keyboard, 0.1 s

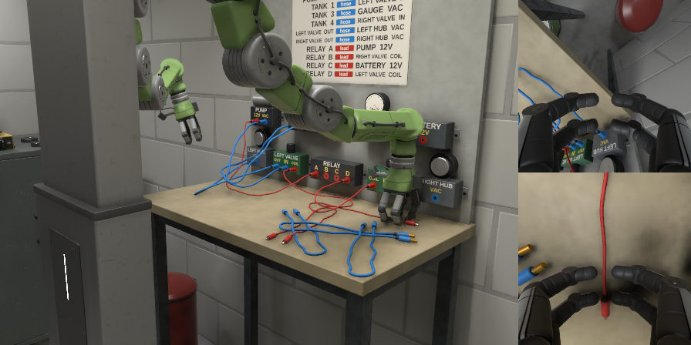R 360 398 1201, 0 100 0, 69 0 73, 16, tips 18 -16 130, 18 16 130, -18 16 130, -18 -15 130. L -221 262 1674, 30 95 1, -6 0 100, 14, tips 19 15 131, 18 -15 130, -18 -15 131, -18 15 130. Base. Camera 395, 0 21 98, 100 0 0

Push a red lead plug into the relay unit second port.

R> x6 thumb 0 3 0 index 0 -3 1 middle 0 -2 0 ring 0 3 1
